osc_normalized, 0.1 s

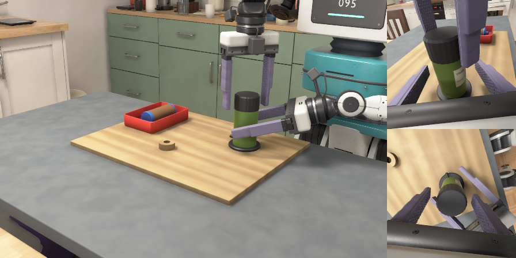R 479 -77 126, 0 0 -100, -88 47 0, 90. L 484 -85 65, 44 -84 -31, -88 -47 0, 100. Base. Camera 1311 499 431, -70 -62 -35, -67 74 1

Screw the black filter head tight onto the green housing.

[0.000, -0.001, 0.069, 0.000, 0.000, 0.000, -0.41, -0.035, 0.068, 0.017, 0.000, 0.000, 0.000, -0.57, 0.000, 0.000, 0.000]
